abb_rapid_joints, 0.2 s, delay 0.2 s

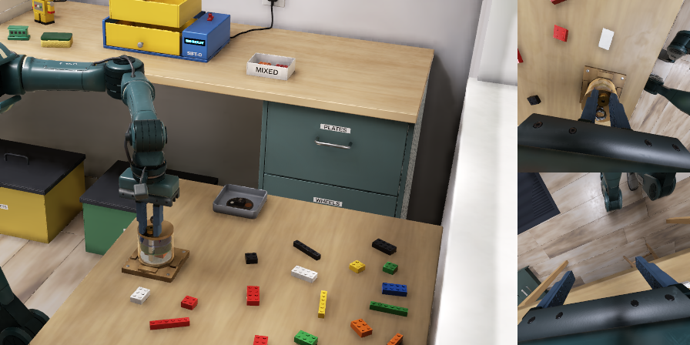R joints 97 65 -83 129 -80 98 -115, 341 -239 165, 0 0 -100, 0 100 0, 110. L joints 92 27 -92 79 -88 89 -29, 537 131 105, 0 1 -100, -99 -16 0, 20. Torso joints 283. Base. Camera 1274 -1007 946, -36 81 -46, 90 43 5
T_ROB_R: MoveAbsJ [96.6,64.6,-83.2,129.1,-79.7,98.1,-114.6], vmax, fine, tool0;
T_ROB_R: g_MoveTo 110.0;
T_ROB_L: MoveAbsJ [92.1,27.2,-92.3,79.0,-88.2,89.3,-29.1], vmax, fine, tool0;
T_ROB_L: g_MoveTo 20.5;
Set_torso [282.8];
Set_base [0.0,0.0,0.0];

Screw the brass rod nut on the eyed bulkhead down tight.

T_ROB_L: MoveAbsJ [91.5,27.7,-91.4,80.0,-88.7,89.9,-77.8], vmax, fine, tool0;
T_ROB_L: g_MoveTo 0.0;
Set_base [-0.1,0.1,0.0];
